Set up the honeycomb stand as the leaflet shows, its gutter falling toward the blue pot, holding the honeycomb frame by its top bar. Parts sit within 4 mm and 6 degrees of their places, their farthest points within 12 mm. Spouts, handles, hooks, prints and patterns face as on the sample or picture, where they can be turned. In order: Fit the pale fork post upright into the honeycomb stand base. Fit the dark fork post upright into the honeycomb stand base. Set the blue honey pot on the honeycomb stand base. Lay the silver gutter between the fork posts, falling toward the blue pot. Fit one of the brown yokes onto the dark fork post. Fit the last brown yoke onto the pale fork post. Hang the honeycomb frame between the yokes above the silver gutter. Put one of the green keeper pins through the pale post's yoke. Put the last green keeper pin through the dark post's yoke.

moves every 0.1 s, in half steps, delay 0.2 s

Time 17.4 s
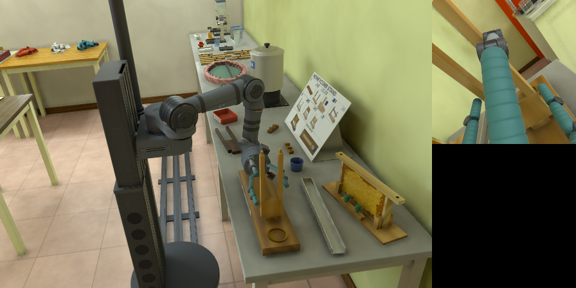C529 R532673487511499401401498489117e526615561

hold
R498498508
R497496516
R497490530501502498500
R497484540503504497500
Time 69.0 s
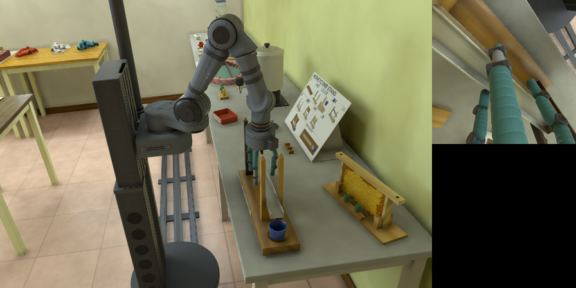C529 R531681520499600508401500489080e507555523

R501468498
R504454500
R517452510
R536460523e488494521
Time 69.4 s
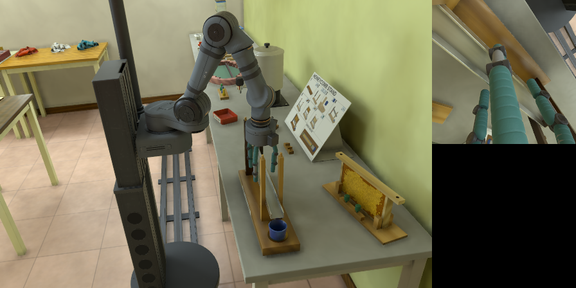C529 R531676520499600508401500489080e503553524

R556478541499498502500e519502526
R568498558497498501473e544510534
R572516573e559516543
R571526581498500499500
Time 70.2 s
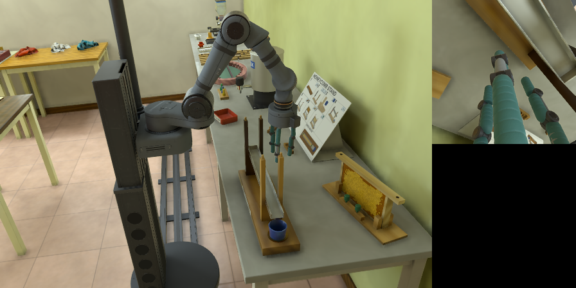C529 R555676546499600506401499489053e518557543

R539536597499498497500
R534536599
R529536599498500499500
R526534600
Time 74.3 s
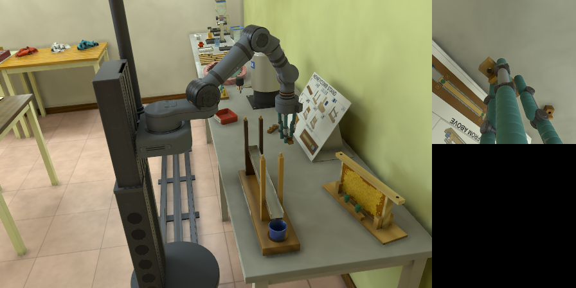C529 R569691609501600500405501468033e533573589

R462422449498462504500
R460420448498462504500
R460420448499462502500
R458422448499462502500e436456438
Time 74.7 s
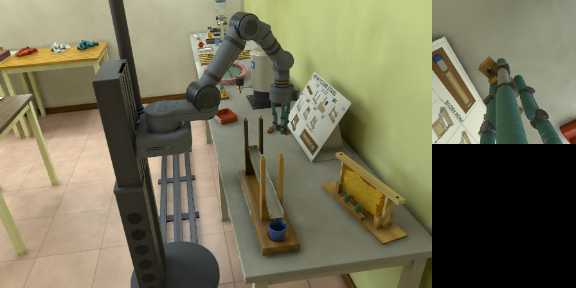C529 R562676600501600500416501446033e524563581

R457422449499462502500
R460424448499464502500
R460426448498464504500
R460430448498462504500
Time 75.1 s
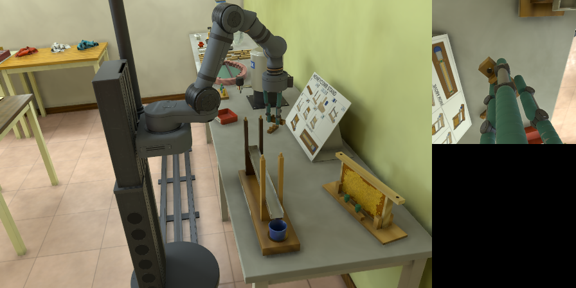C529 R553658588502600501434502425033e510553568

R458432448499462502500
R457436445499462502500
R457442445498462504500
R459450446498464504500
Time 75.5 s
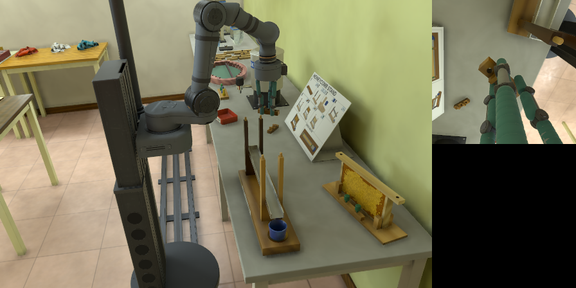C529 R543642575502600501461502408033e491547554

R460456444499464502500
R459466446499462502500
R463476447499462502500
R471492458499468502500
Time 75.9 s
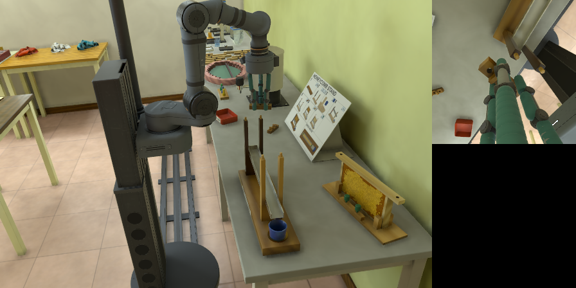C529 R534632564502600501488501401033e478546544

R478504468499472502500
R485510480497480501500
R493512490497488501500
R499510497
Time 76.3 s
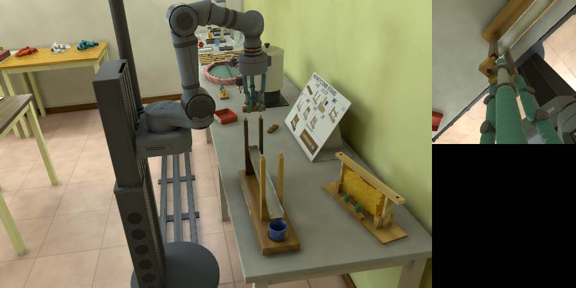C529 R530632556501600501507501400033e473547540

hold
hold
hold
R500504500
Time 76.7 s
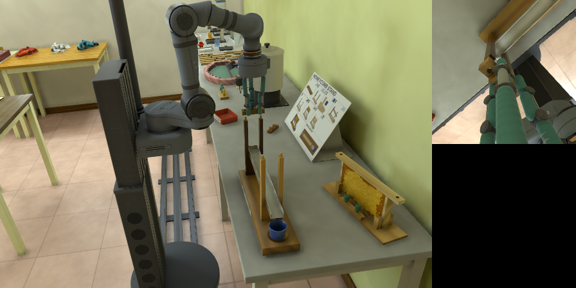C529 R529633556501600500511500401033e473547540

R500508500502500501500
R500510500
R502512501503500499500
R502516501
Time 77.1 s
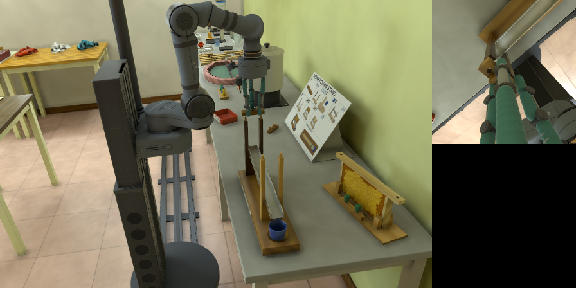C529 R529635556500600501511501401033e474546540

R500516500
R500514500
R500516500
R500520500499502502500
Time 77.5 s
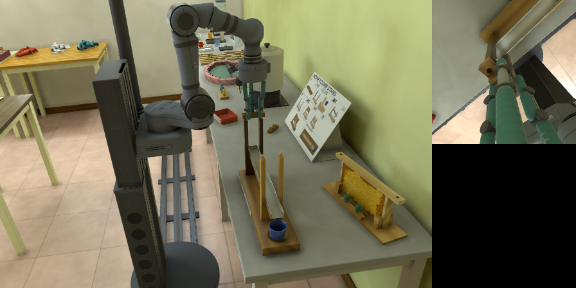C529 R529638556501600501511501401033e474546540

R500520500
R498516499
R499516497
hold
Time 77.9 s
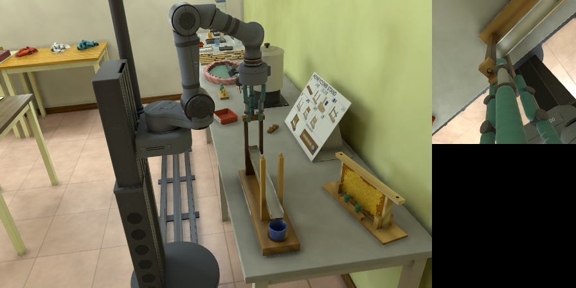C529 R529640556500600501510501401033e476546540

hold
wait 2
R500506500500500500500
R500504500500498500520
R500502500
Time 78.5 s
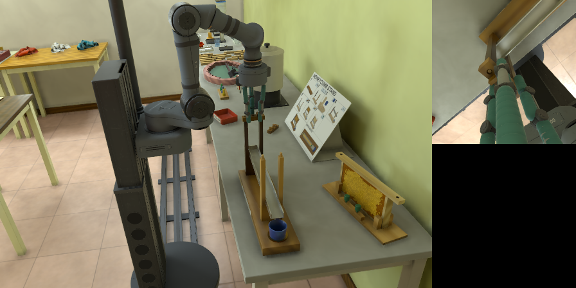C529 R529641556500600502510502401033e476546540

hold
hold
hold
hold
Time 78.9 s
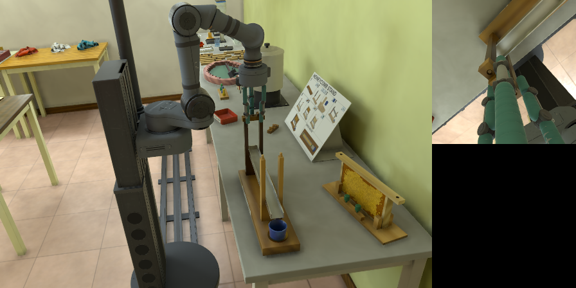C529 R529641556500600502511502401046e476546540

hold
hold
R500492500
R500482500
R498468499
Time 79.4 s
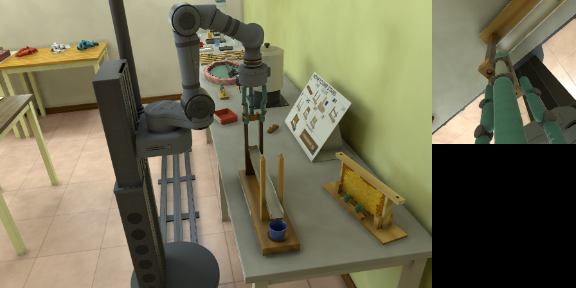C529 R529641556500600502511502401053e475546540

R499456502502500501500
R502450510502498501500
R508452521500494500500
R516472542498488499500
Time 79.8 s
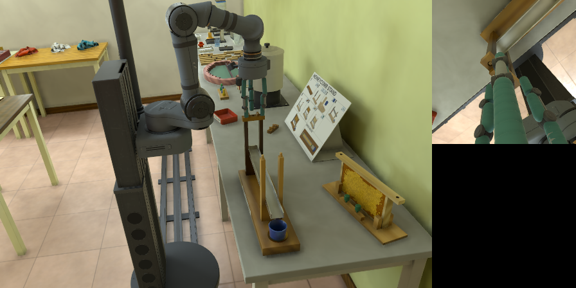C529 R529633556501600502511502401053e473547540

R521498565500484500500
R527524581499482502500
R532540588500482500500
R531548589501482498500
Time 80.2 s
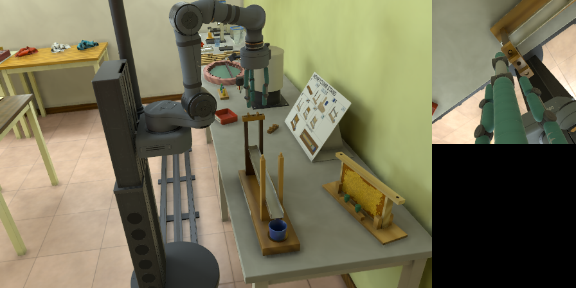C529 R533630569500600502522502402053e480546545

R531552591501482498500
R530554589501482498500
R530556587501484498500
R530558587503484499500
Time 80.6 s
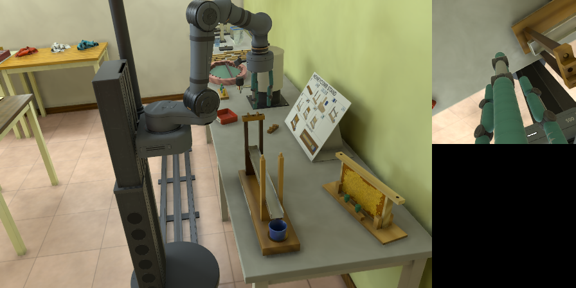C529 R539639586500600501533501406053e490547554

R531560585503484499500
R531560585501482498500
R531560585501482498500
R531562585502484496500
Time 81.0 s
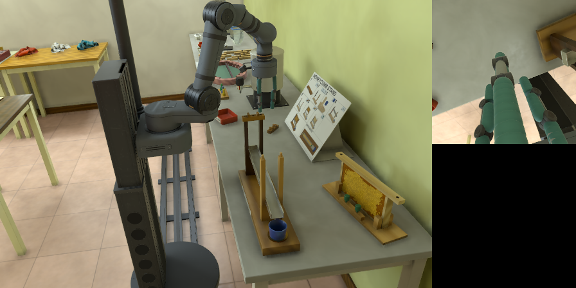C529 R545652604499600501544501410053e502551569

R530562582502484496500
R530560582503484499500
R530560582503484499500
R530564582501484498500
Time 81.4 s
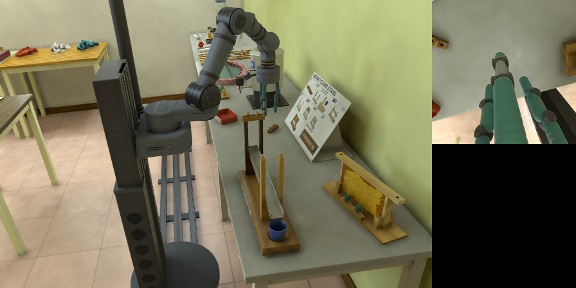C529 R552666625499600501556501417053e516561590

R529564584502484496500
R529562584502484496500
R530562582501484498500
R528564581503484499500
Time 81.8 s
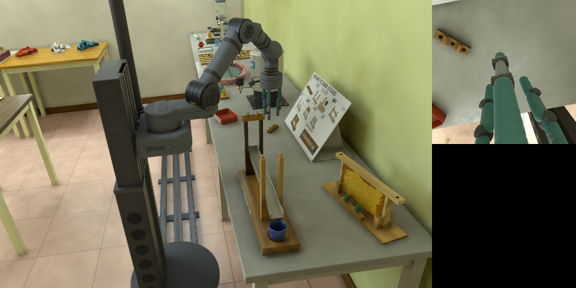C529 R557678640500600500565501424053e522571602

R527566581503482497500
R524560573502482496500
R519552559502484496500
R515538540501488498500
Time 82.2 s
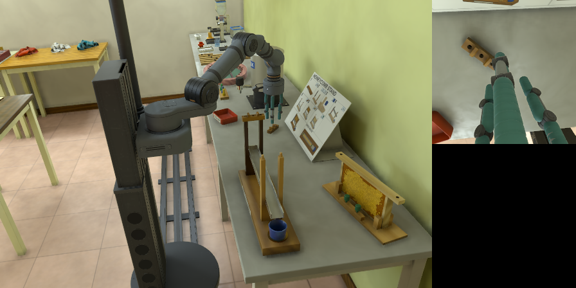C529 R563694659499600500575500434053e527593621

R510524522503492499500
R507512510
hold
R502500501
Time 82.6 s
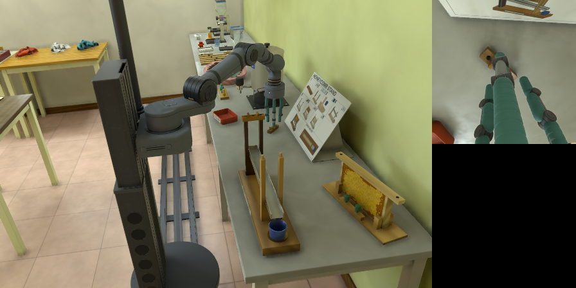C529 R565700665500600501579501439053e528601626

hold
hold
R500506500
R500514500
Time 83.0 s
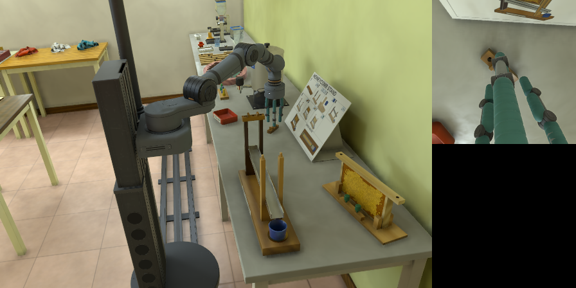C529 R565700666500600501579501439053e528601626

R502526501
R504534502
R501534503
R499528502
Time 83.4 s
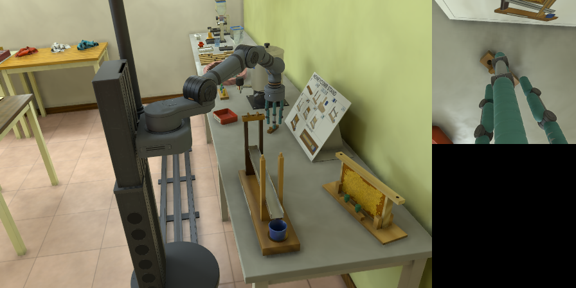C529 R565705666500600501579501439053e529605626

R500520500
R502510501501500498472
R500506500
R498504499
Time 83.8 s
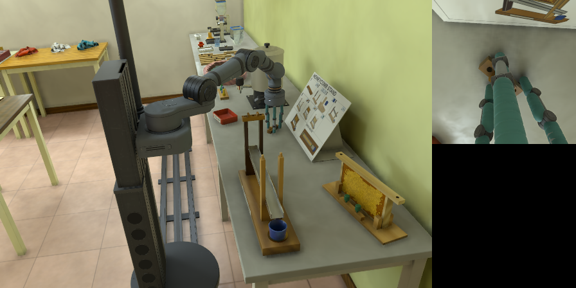C529 R565709666500600501579500439053e529608627

hold
hold
hold
hold
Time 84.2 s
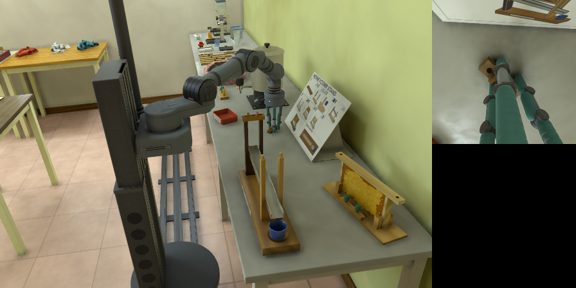C529 R565710666501600501579500439034e529608627

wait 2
R500494500
R500486500
R500474500
R500466500
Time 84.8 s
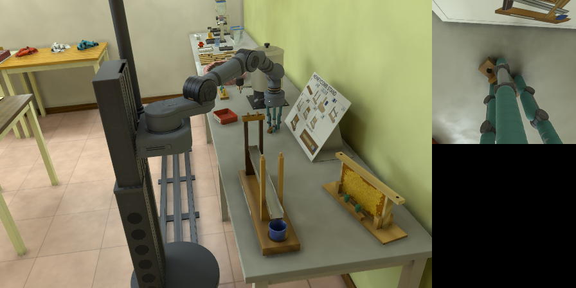C529 R565709666501600501579500439033e529607627

R500470500
R501482498
R501492498
hold
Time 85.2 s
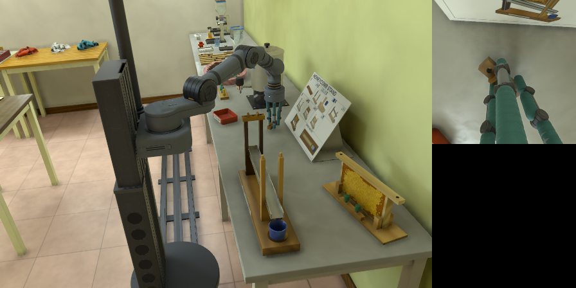C529 R565703666501600501579500439033e528603626

hold
hold
R501490503e501498498
R499476502e501482498
R501466498e503470499
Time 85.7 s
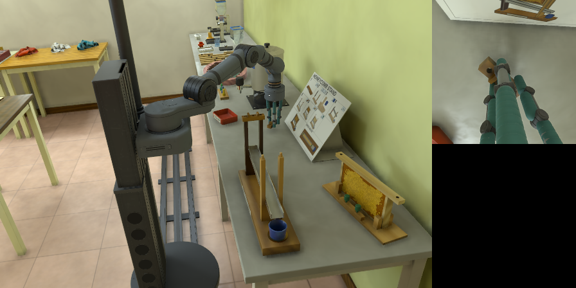C529 R565702666501600501579500439033e528602626

R500470500e501468503
R500482500e501480503
Re500494500
hold
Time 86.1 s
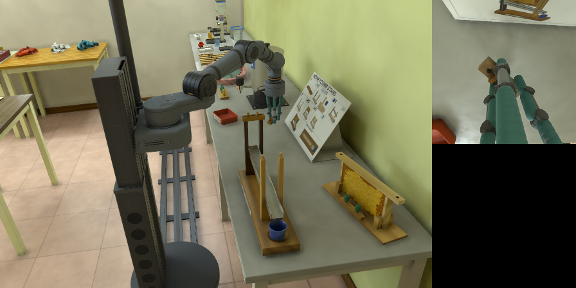C529 R565696666501600501579500439033e529596626

R500500500
hold
hold
B500496500
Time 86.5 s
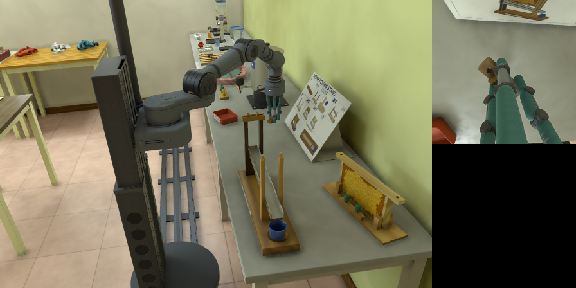C529 R565695666501600501579500439033e529596626

B500487500
B500474500
B500462500
B501452500
B501444500
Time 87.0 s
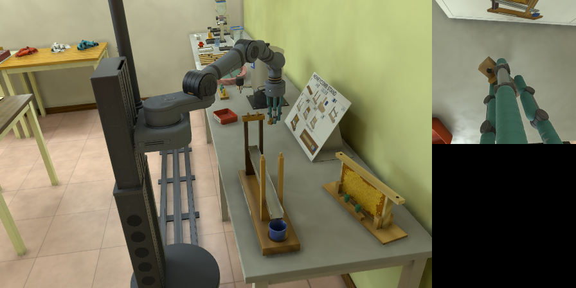C529 R566696659501600501579500439033e529596616

B500438500
B501435500
B501436500
B500437500
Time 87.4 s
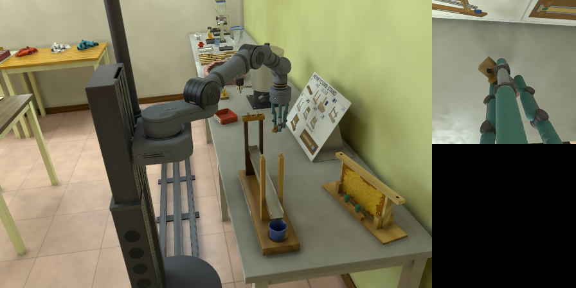C529 R568696634501600501579500439033e532596590

B501442500
B501449501
B500457501
B500468500
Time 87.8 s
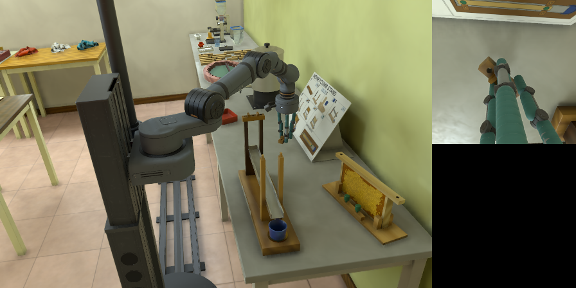C529 R571695607501600502579500439033e535596565

B500480500
hold
hold
hold
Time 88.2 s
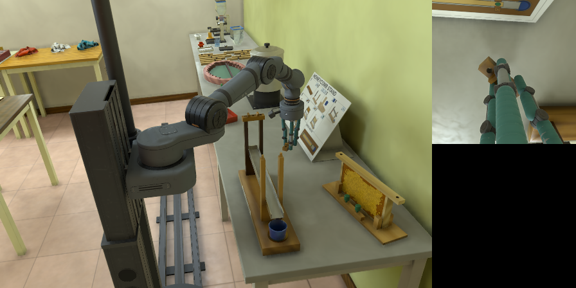C529 R573695595501600502579501439033e536596555

R500500500498500499500
hold
hold
hold
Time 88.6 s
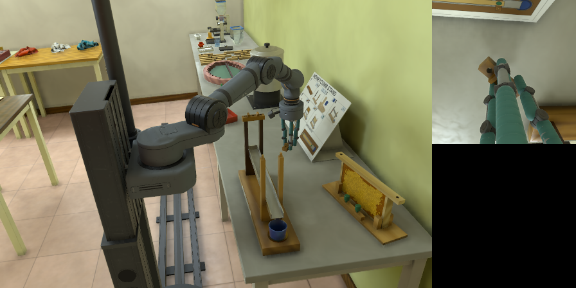C529 R572696596501600501579500439033e536596556

hold
R497492492500502500500
R495482482500506500500
R492466465500510500500
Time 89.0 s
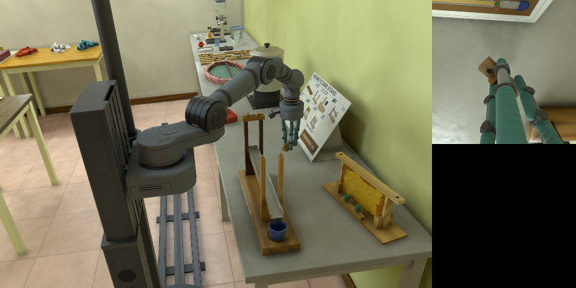C529 R572695596501600501579500439033e536596556

R486452449499512502500
R481440436499514502500
R479434426499516502500
R476432423499516502500
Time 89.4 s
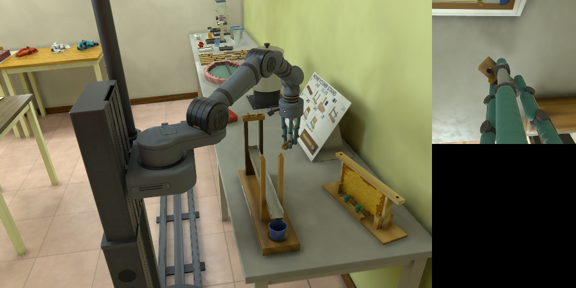C529 R571689589502600501575499434033e535586550

R475432420499516502500
R473436419498516504500
R472438419498516504500
R473440419498518504500
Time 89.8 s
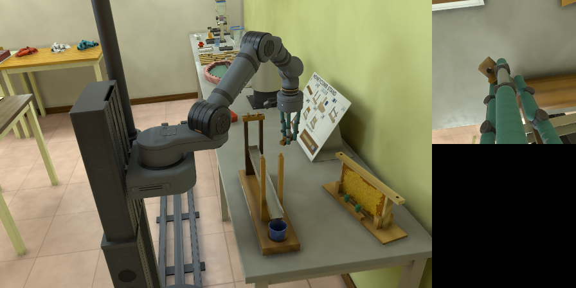C529 R566673571502600502566500425033e529565532

R472440417499518502500
R471442416499516502500
R471444414499516502500
R470446413498518504500
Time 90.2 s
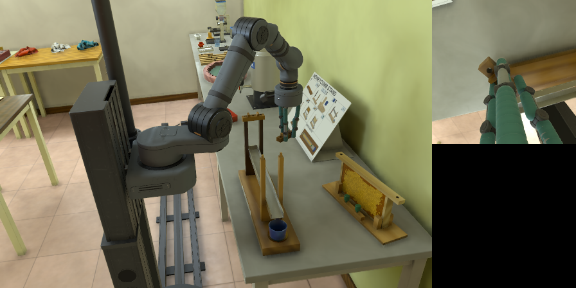C529 R561661556501600502557501418033e524556520

R470450413497518503500
R470450413497518503500
R469452411499518502500
R467456410499518502500
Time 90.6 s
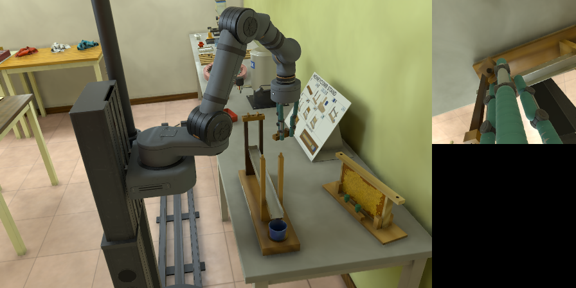C529 R554648535501600502545501411033e511544499

R467458410499518502500
R468460408498518504500
R468462408497518503500
R467466405497518501500
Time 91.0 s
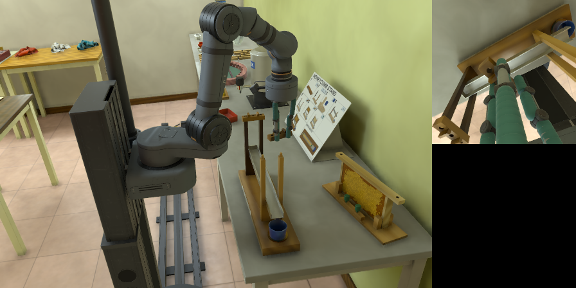C529 R548640518502600502534502406033e501541487

R466472407499518502500
R469484415499518502500
R475494429499516502500
R484502453499512502500
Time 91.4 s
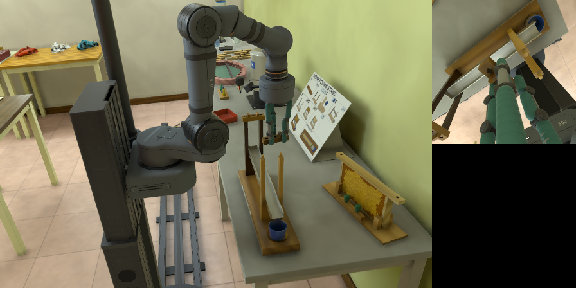C529 R540632496502600502520502402033e486539472

R492508474499508502500
R499508488497504501500
hold
hold
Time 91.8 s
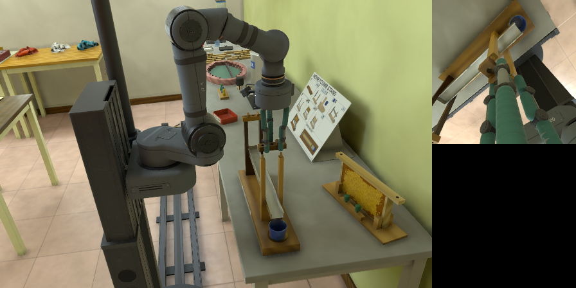C529 R537633487501600502512502401033e483540470

hold
R499504502
R499508502
R498510499
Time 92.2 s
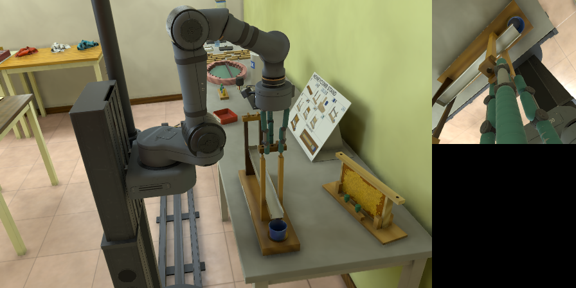C529 R537633486501600501511501401033e483540470

R498514499
R498514499
R500514500
R500514500
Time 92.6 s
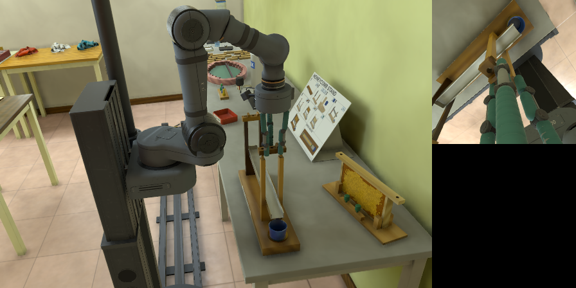C529 R536636486501600501511501401033e484540470

R500518500
R498520499
R498518499497500501500
R498514499
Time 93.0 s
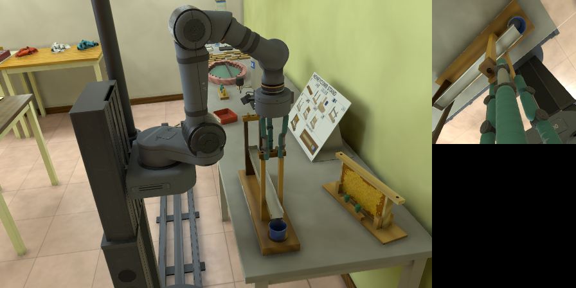C529 R537639486501600501511501401033e485539471

R498516499
hold
hold
hold
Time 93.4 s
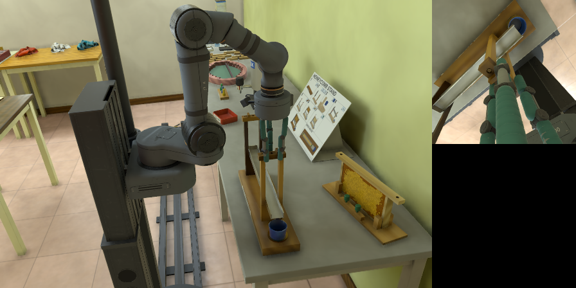C529 R537641486501600501511501401033e486539471

hold
R500506500e505500494
R500502500500500500520
hold
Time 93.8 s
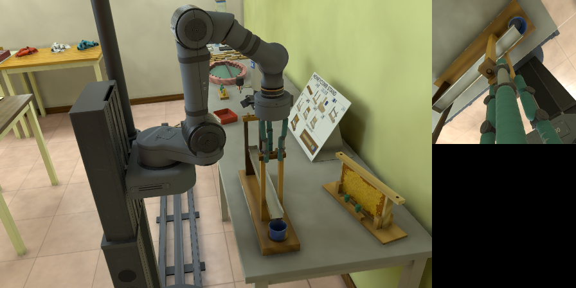C529 R536641486501600501511501401033e486539471

hold
hold
hold
hold
